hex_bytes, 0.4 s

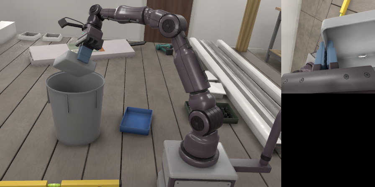R -175 304 829, -18 73 -66, -55 49 68, 2. Camera 723, 3 45 89, 100 -8 0

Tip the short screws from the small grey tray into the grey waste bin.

8FC9246D498FB2C8D5FFF
